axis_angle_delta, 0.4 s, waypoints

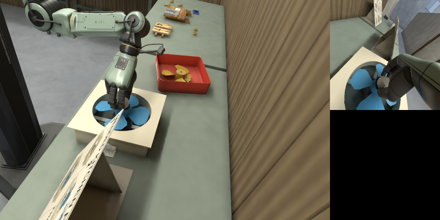R 496 -209 125, 0 0 -100, -29 -96 0, 35, tips 20 28 148, 31 83 149, 8 83 149, -13 51 67. Camera 596 -814 657, 6 74 -67, 99 5 15

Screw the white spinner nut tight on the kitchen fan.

position: -0.1 0.1 0.0; rotation: 0.00 0.00 1.00 36.9; gripper: 4.7; thumb: 0.0 -0.5 0.0; index: 0.0 0.5 0.0; middle: 0.0 0.6 0.0; ring: 0.0 -0.3 0.9
